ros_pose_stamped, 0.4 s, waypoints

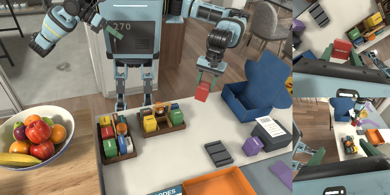R 351 -43 394, 8 81 -58, 91 18 38, 110. L 512 332 240, 21 -13 -97, -51 -86 0, 49. Base. Camera 1174 62 786, -73 2 -68, 1 100 1
right_pose: {position: {x: 0.3509, y: -0.0426, z: 0.3941}, orientation: {x: -0.497, y: -0.738, z: -0.402, w: 0.216}}
right_gripper: {position: 0.1100}
left_pose: {position: {x: 0.5116, y: 0.3317, z: 0.2397}, orientation: {x: 0.956, y: -0.264, z: 0.119, w: 0.034}}
left_gripper: {position: 0.0493}
base: {forward: 0.0000, left: 0.0000, turn_left: 0.000}

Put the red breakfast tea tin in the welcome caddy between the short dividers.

right_pose: {position: {x: 0.3511, y: -0.0428, z: 0.3939}, orientation: {x: -0.497, y: -0.738, z: -0.402, w: 0.216}}
left_pose: {position: {x: 0.5668, y: 0.2662, z: 0.2401}, orientation: {x: 0.985, y: -0.112, z: 0.129, w: 0.013}}
left_gripper: {position: 0.0394}
base: {forward: 0.0001, left: -0.0001, turn_left: 0.000}
